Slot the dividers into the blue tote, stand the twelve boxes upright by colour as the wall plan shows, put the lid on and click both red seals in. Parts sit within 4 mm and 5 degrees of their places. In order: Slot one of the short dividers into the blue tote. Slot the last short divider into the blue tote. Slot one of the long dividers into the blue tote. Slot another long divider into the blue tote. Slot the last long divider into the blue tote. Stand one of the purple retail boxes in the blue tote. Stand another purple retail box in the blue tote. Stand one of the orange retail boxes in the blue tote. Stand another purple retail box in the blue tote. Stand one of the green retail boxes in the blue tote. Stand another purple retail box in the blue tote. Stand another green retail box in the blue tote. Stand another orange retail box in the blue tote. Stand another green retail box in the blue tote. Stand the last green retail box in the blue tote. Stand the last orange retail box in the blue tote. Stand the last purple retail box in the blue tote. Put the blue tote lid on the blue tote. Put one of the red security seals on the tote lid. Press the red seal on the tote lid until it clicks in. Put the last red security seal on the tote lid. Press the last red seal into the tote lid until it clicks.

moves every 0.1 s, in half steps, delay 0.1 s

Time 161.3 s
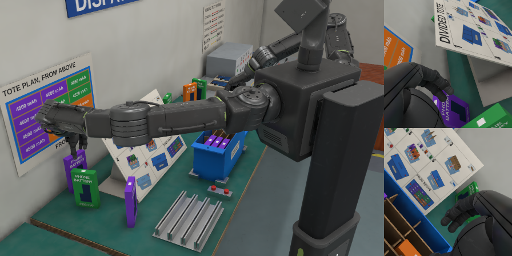C528 R550641586499600500402499518036t512515605i520564605m505564606r492534555l482532550e647578595 L413658495501600500486500401047t512491605i520431605m505431606r492467555l482467550e468598436

R559466601501484498500
R551470586502486500500 L501508498
R541476568500488500500
R527484543 L502500500
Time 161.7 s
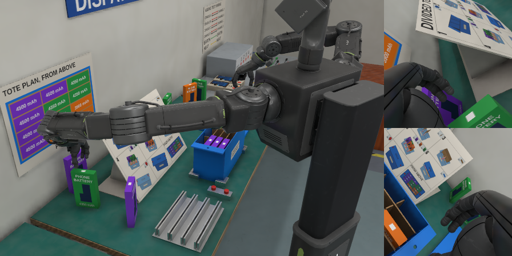C528 R559636602499600500400499510036t512515605i520564605m505564606r492534555l482532550e657582593 L413663494500600500484500401047t512491605i520431605m505431606r492467555l482467550e468599437

hold
R506498507
hold
hold
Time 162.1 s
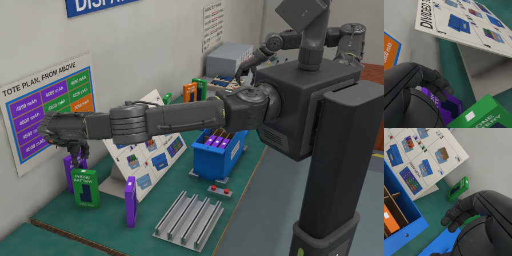C528 R561635606500600500400500507036t512515605i520564605m505564606r492534555l482532550e658582592 L413663495500600500484500401047t512491605i520431605m505431606r492467555l482467550e468599437

hold
hold
hold
L504496501
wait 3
L504526499500502500500t500496500i500503500m500503500
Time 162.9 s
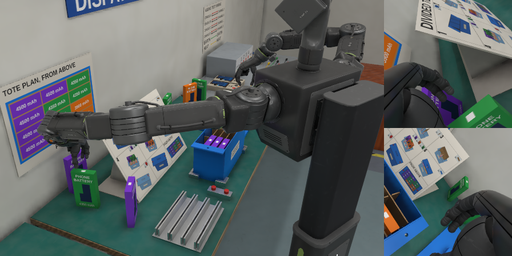C528 R561635606500600500400500507036t512515605i520564605m505564606r492534555l482532550e658582592 L413663495500600500484500401047t512491605i520431605m505431606r492467555l482467550e468599437

L504554499t500494500i500505500m500505500
L502570500i500505500m500505500
L502566500t500495500i500505500m500506500
L502544500t500496500i500505500m500506500
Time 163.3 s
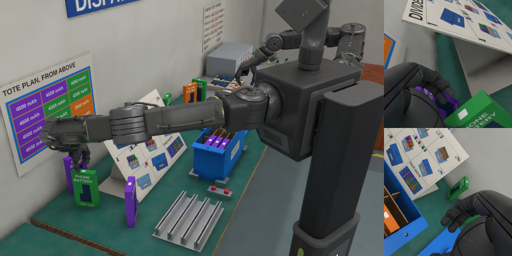C528 R561635606500600500400500507036t512515605i520564605m505564606r492534555l482532550e658582592 L413671495501600500483500401037t512485605i520436605m505436606r492467555l482467550e467602440

Lt500496500i500505500m500506500
Lt500496500i500505500m500506500
Lt500496500i500505500m500506500
L504498499t500495500i500505500m500506500
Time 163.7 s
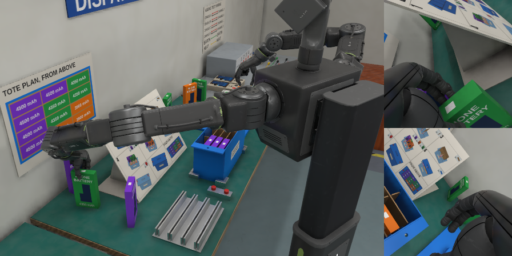C528 R561635606500600500400500507036t512515605i520564605m505564606r492534555l482532550e658582592 L413675495500600500483500401025t512481605i520442605m505444606r492467555l482467550e466603441

Lt500495500i500505500m500506500
Lt500499500i500505500m500501499
Li500505500
Lt500496499i500501500m500503499
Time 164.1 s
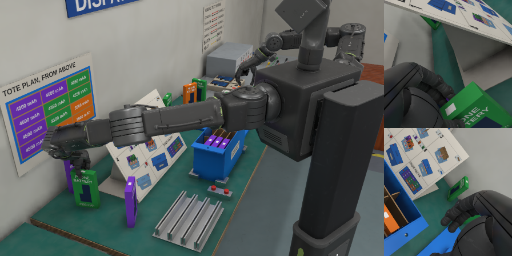C528 R561635606500600500400500507036t512515605i520564605m505564606r492534555l482532550e658582592 L413675495500600500483500401020t512479605i520447606m505447606r492467555l482467550e467603441

Lt501488497i499503499m500506498l500500499
Lt502481495i499506498m500509497r500500498l500500498
Lt502478493i498509497m500511496l501500498
Lm500511495r500500497l501499498
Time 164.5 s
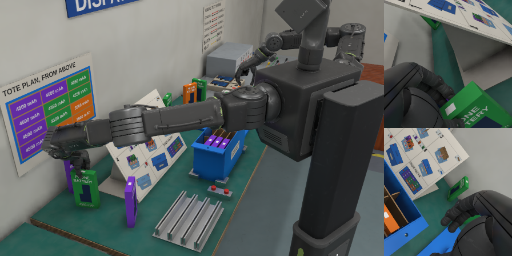C528 R561635606500600500400500507036t512515605i520564605m505564606r492534555l482532550e658582592 L413675495500600500483500401017t513477604i520447606m505448606r492467553l482467548e467603441

Li498510496l501499498
Lr500500498l501501498
Lm499511495
Li499509497
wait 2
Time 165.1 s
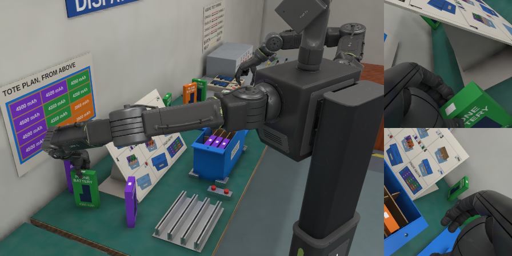C528 R561635606500600500400500507036t512515605i520564605m505564606r492534555l482532550e658582592 L413675495500600500483500401016t513477605i520448605m506448605r492467551l483468546e467603441

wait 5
L502484500
L502466500
L502442500
L502424500
L504408499
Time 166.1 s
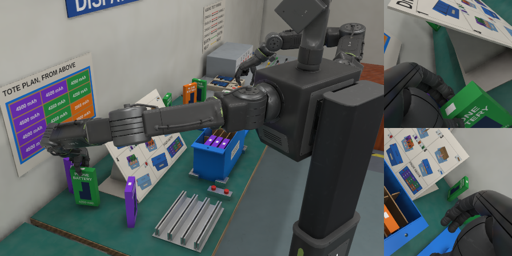C528 R561635606500600500400500507036t512515605i520564605m505564606r492534555l482532550e658582592 L413670495500600500483500401016t513477605i520448605m506448605r492467551l483468546e467601438

L504396499
L506382501
L513372501500498500500
L530368505500492500500
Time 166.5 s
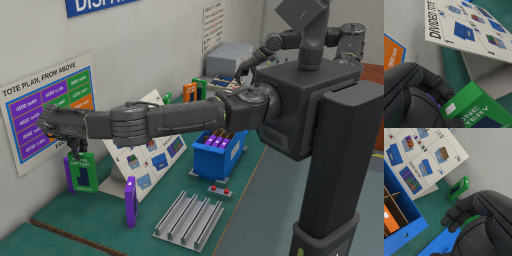C528 R561635606500600500400500507036t512515605i520564605m505564606r492534555l482532550e658582592 L413653495500600500483500401016t513477605i520448605m506448605r492467551l483468546e469597434

L551370508500486500500
L577386514500478500500
L597402518500474500500
L614420522502468500500
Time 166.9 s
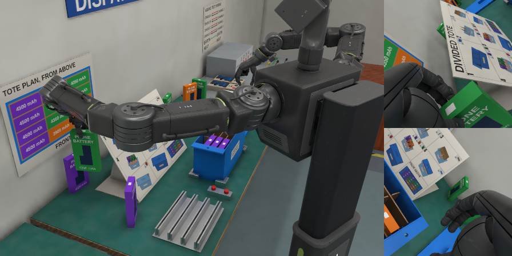C528 R561635606500600500400500507036t512515605i520564605m505564606r492534555l482532550e658582592 L421633497499600500491500400016t513477605i520448605m506448605r492467551l483468546e473597424

L623432526501466498500
L631444531501464498500
L633454534501464498500
L635464540501464498500
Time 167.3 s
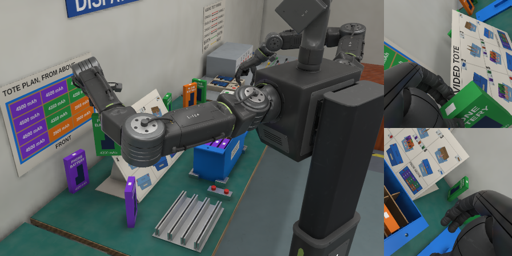C528 R561635606500600500400500507036t512515605i520564605m505564606r492534555l482532550e658582593 L440622501499600500511500401016t513477605i520448605m506448605r492467551l483468546e478600416

L636472544501464498500
L635482550501464498500
L636492554501466498500
L633498559501466498500
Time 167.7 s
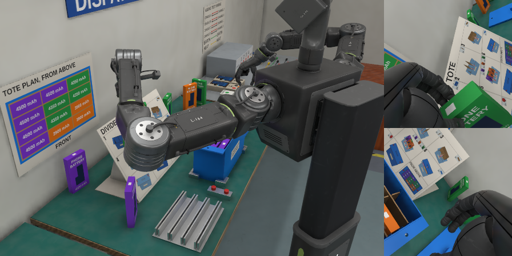C528 R561635606500600500400500507036t512515605i520564605m505564606r492534555l482532550e658582593 L462618508499600500532500405016t513477605i520448605m506448605r492467551l483468546e478599417

L630500564501466498500
L625500569500464498500e449436598
L623498576501464498500e453406624
L618498581500464500500e467370646
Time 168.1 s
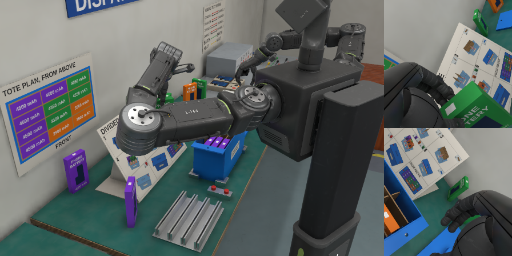C528 R561635606500600500400500507036t512515605i520564605m505564606r492534555l482532550e658582593 L483618519500600500550500413016t513477605i520448605m506448605r492467551l483468546e471590431

L614500582500464500500e491348662
L609506587500464500500e523336675
L606512590502462500500e556338684
L600520593502462500500e589348686
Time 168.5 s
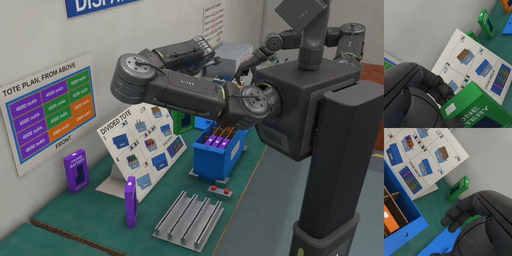C528 R561635606500600500400500507036t512515605i520564605m505564606r492534555l482532550e658582592 L501619533500600499566500425016t513477605i520448605m506448605r492467551l483468546e472564459

L596528594502462500500e619366681
L593536597502464500500e640392674
L589544598502464500500e652422663
L584546595502466500500e639464652
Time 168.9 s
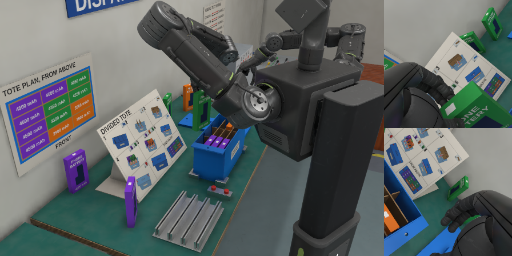C528 R561635606500600500400500507036t512515605i520564605m505564606r492534555l482532550e658582592 L516624549499600499580500441016t513477605i520448605m506448605r492467551l483468546e493544488

L579546590504468499500e615500637
L566540577504472499500e584522612
L554532561503478497500e561530584
L534520537
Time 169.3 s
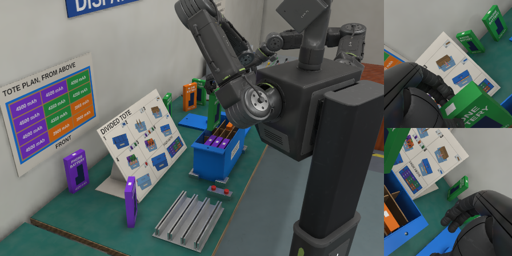C528 R562635606500600500400500507036t512515605i520564605m505564606r492534555l482532550e658582593 L528631564499600499590501456016t513477605i520448605m506448605r492467551l483468546e509545508

L518510516501494498500
hold
hold
hold
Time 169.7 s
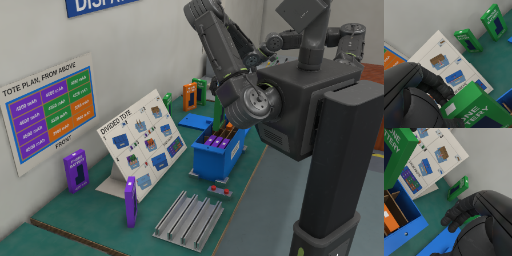C528 R562635606500600500400500507036t512515605i520564605m505564606r492534555l482532550e658582592 L531633567499600500592500460016t513477605i520448605m506448605r492467551l483468546e512547511

hold
hold
hold
L497500495
hold
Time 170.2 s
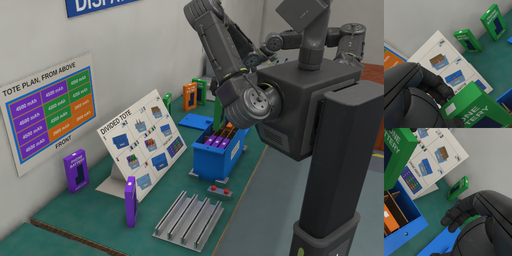C528 R562635606500600500400500507036t512515605i520564605m505564606r492534555l482532550e658582592 L532633568500600500592500460016t513477605i520448605m506448605r492467551l483468546e512547511

hold
L497498497
hold
hold
hold
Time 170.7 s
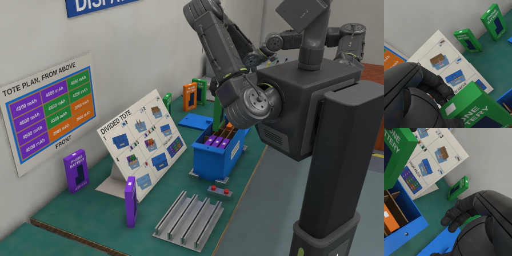C528 R562635606500600500400500507036t512515605i520564605m505564606r492534555l482532550e658582592 L531633567500600500592500460016t513477605i520448605m506448605r492467551l483468546e511547511

L497512497500502498500
L497526497
L495536497499502496500
L497538497
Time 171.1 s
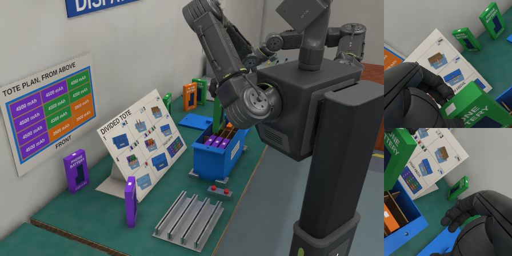C528 R562635606500600500400500507036t512515605i520564605m505564606r492534555l482532550e658582592 L531637567501600500591499459016t513477605i520448605m506448605r492467551l483468546e510548512

L497534497500502498500
L499532496
R501498496 L499520496
L501510496
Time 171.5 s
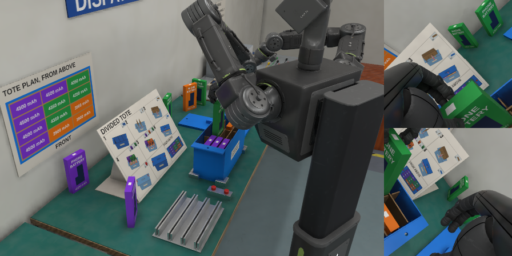C528 R562635606500600500400500507036t512515605i520564605m505564606r492534555l482532550e658582592 L530642567501600499591498458016t513477605i520448605m506448605r492467551l483468546e510551515

hold
hold
hold
L499522496e493520514
L499550496e486544528
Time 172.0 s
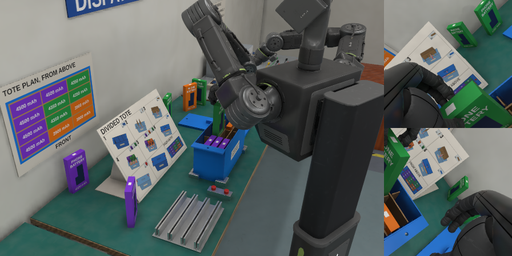C528 R562635606500600500400500507036t512515605i520564605m505564606r492534555l482532550e658582592 L530643567502600499591498459016t513477605i520448605m506448605r492467551l483468546e510552515

L497582497e475576543
L498602499e470598548
L498612499e466612547
L499612496e473614541
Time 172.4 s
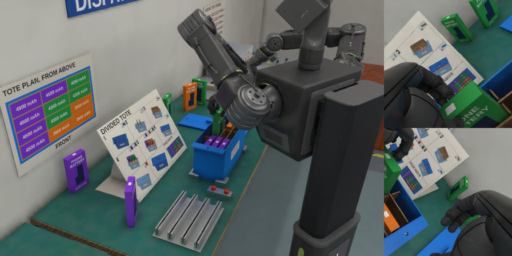C528 R562635606500600500400500507036t512515605i520564605m505564606r492534555l482532550e658582592 L530658568501600499591498459016t513477605i520448605m506448605r492467551l483468546e505566522

L501594496e476600530
L501574496e480584519
L501544496e486556510
hold
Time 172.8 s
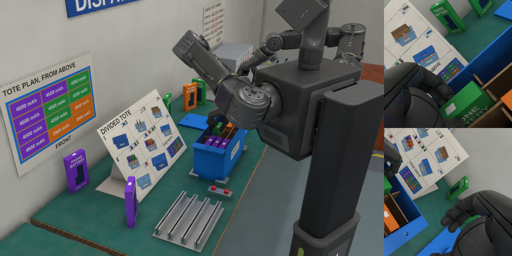C528 R562635606500600500400500507036t512515605i520564605m505564606r492534555l482532550e658582592 L530672567502600499591498458016t513477605i520448605m506448605r492467551l483468546e502580526

hold
hold
hold
L500500498t501489498i499505499m500506498
Lt500501500i500501500m500501500
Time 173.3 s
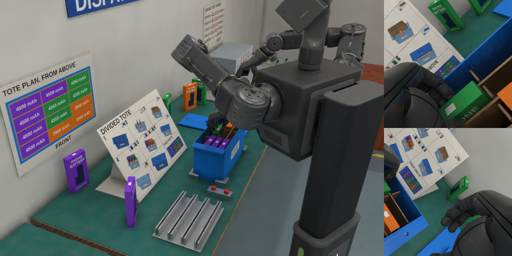C528 R562635606500600500400500507036t512515605i520564605m505564606r492534555l482532550e658582592 L530673567501600499591498458017t513477605i520448605m506448605r492467551l483468546e502581526

Li500499500m500499500
L499498496t500501500i500498500m500498500
L499494496t500501500i500497500m500497500
L499490496t500502500i500497500m500497500
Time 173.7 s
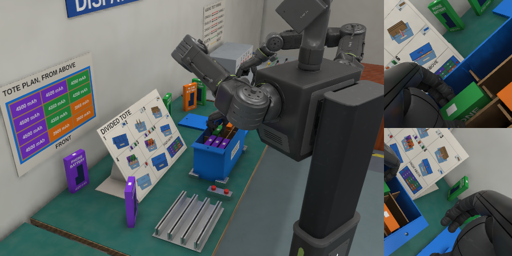C528 R562635606500600500400500507036t512515605i520564605m505564606r492534555l482532550e658582592 L530673567501600499591498458022t513480605i520445605m506446606r492467551l483468546e502581526

L500482498t500507500i500492500m500490500r500500502l500500501e503484497
L500474498t500511500i500487500m500486500e507472496
L501462498l500500501e515456494
L499450496t500505500i500493500r500500502l500500501e509450487
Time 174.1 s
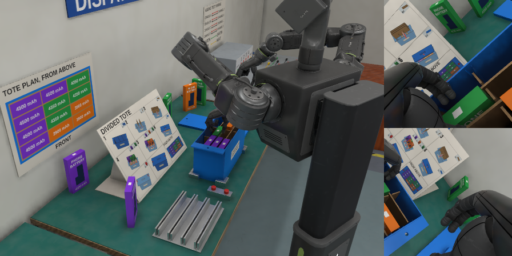C528 R562635606500600500400500507036t512515605i520564605m505564606r492534555l482532550e658582592 L530669567502600499591498458043t513489605i520434606m506433606r492467553l483468547e503577526

L490436492502500500500l500500501e494446475
L476424487l500500501e476442458
L450412479505502497500r499499501l500500501e454436435
L427406470507502496500l500500501
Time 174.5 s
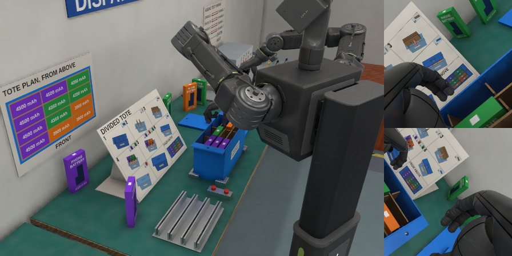C528 R562635606499600500400499507036t512515605i520564605m505564606r492534555l482532550e658582592 L527658566502600501591498458047t512491605i520431606m506431606r492467554l482468548e500568520

L412402465509502494500l500500501e433428391
L406402461511502493500r500500501e438434379
L404404461511502493500l500500501
L402406460511504495500
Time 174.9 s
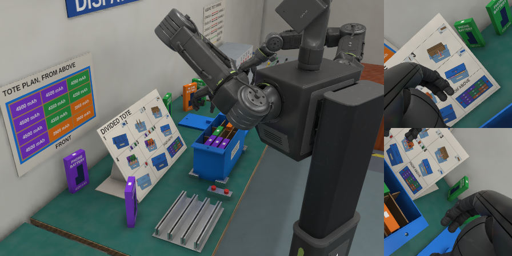C528 R562635606500600500400500507036t512515605i520564605m505564606r492534555l482532550e658582592 L512642561506600507590498457047t512491605i520431606m506431606r492467555l482468549e489556500

L396414459509504496500l500499501
L388426455509502496500e443498357
L382444452511502493500e439528356
L375460450511502495500e436558359
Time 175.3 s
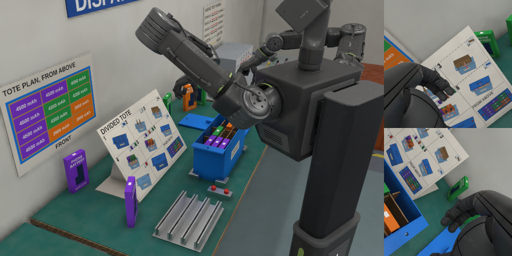C528 R562635606499600500400499507036t512515605i520564605m505564606r492534555l482532550e658583592 L495629554509599512589497455047t513491605i520431606m506431606r492467556l482467550e479555476

L371476449511502495500e439582364
L368488447511502495500e447604373
L368496447511502495500e460614382
L368500447511502495500e475604395
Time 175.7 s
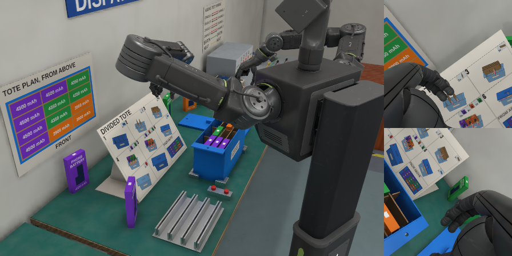C528 R561635606500600500400500507036t512515605i520564605m505564606r492534555l482532550e658583592 L474626547513597518588497453047t513491605i520431606m506431606r492467556l482467550e469570454

L366502447512502497500e487596411
L366500447512502497500
L368502447510502498500
L368504447511502495500
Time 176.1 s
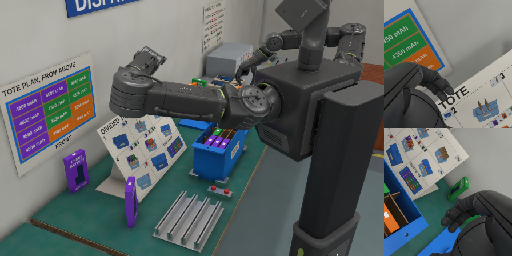C528 R561635606500600500400500507036t512515605i520564605m505564606r492534555l482532550e658582592 L452626539516596524587497452047t513491605i520431606m506431606r492467556l482467550e468584440

L371514449511502495500
L373524450511502495500
L375538451512502497500
L380550452512502497500
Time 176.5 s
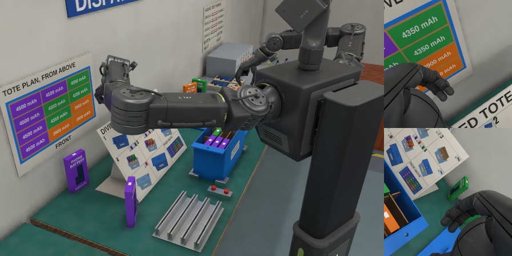C528 R561635606500600500400500507036t512515605i520564605m505564606r492534555l482532550e658582592 L430630531520593530586497450047t513491605i520431606m506431606r492467556l482467550e469590435

L385562455512500497500
L389572456512500497500e490512525
L394578459512500497500e485514539
L399584462512502497500e483522549
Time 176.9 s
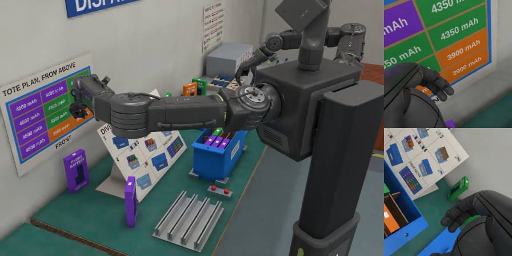C528 R561635606500600500400500507036t512515605i520564605m505564606r492534555l482532550e658582592 L412641524523591535586498449047t513491605i520431606m506431606r492467556l482467550e468593437

L412594467512502497500e479534560
L430602473512502497500
L455600484510500498500
L477586491508500500500
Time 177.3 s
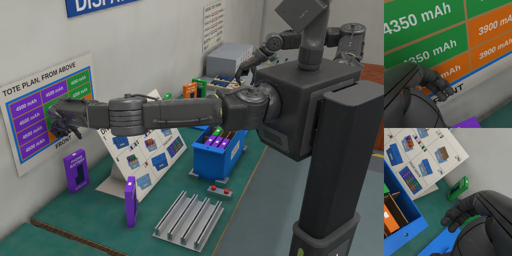C528 R561635606500600500400500507036t512515605i520564605m505564606r492534555l482532550e658582592 L399657519526588540585499447046t513491605i520431606m506432606r492467556l482467550e465599446

L493556497506498501500
Lm499496500
L499514504m498495499
Lm498494499
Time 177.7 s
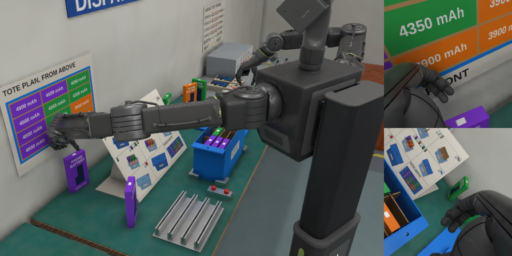C528 R562635606499600500400499507036t512515605i520564605m505564606r492534555l482532550e658582592 L398663518525587543585501448045t513491605i520431606m506435605r492467556l482467550e465604448

hold
Lm498492500
L499518506t500497500i500505500m499503501
L499546506m499504500
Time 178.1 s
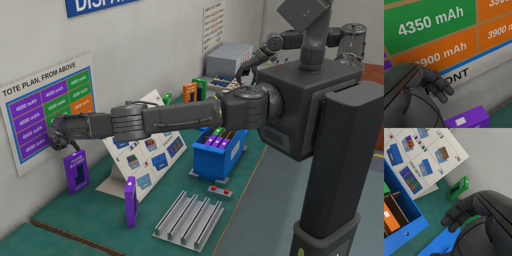C528 R562635606499600500400499507036t512515605i520564605m505564606r492534555l482532550e658582593 L398664518524587543586502448044t513490605i520432606m506435605r492467556l482467550e465604448

L499568506t500497500i500505500m500505500e501544529
L503572505t500496500i500506500m500505500e501554529
L505556503t500495499i500506499m500505500e503550522
L507534503t500495499i500506499m500505500e502532516
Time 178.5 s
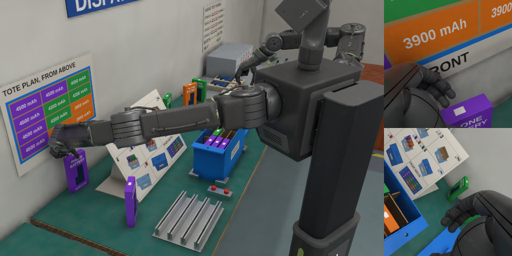C528 R561635606500600500400500507036t512515605i520564605m505564606r492534555l482532550e658582592 L397675519526587543585501448031t513486605i520440605m505443605r492467556l482467550e465611451

Lt500495500i500505500m500505500
Lt500496500m500505500
Lt500496500i500504500m499500500
Lt500495500i500505500m500499500
